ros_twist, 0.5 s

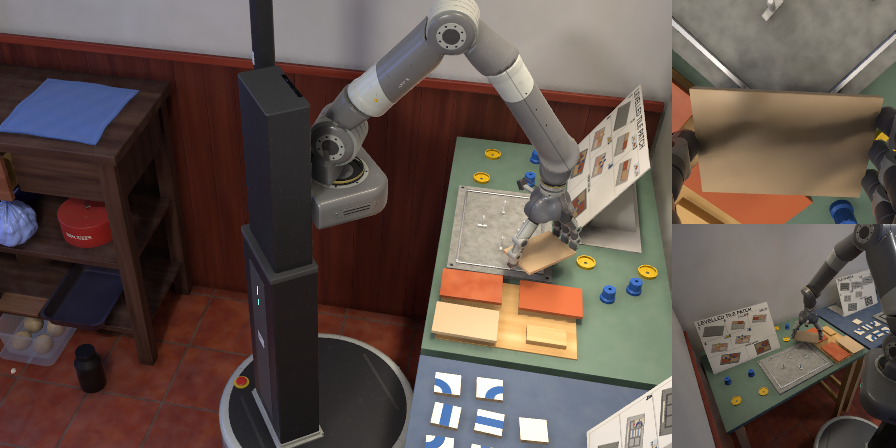R 477 -284 93, 1 0 -100, 99 11 1, 142, tips 0 -83 177, 30 82 179, 0 82 179, -30 82 179. Base. Camera -595 -1475 1390, 31 71 -63, 92 -40 1

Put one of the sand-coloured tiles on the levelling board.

twist: {linear: {x: 0.130, y: 0.242, z: 0.000}, angular: {x: 0.01, y: -0.02, z: 0.87}}
gripper: {position: 0.127}
thumb: {thumb_x: 0.000, thumb_y: 0.000, thumb_z: 0.000}
index: {index_x: 0.000, index_y: 0.000, index_z: 0.000}
middle: {middle_x: 0.000, middle_y: 0.000, middle_z: 0.000}
ring: {ring_x: 0.000, ring_y: 0.000, ring_z: 0.000}
cmd_vel: {linear: {x: 0.000, y: 0.000}, angular: {z: 0.000}}
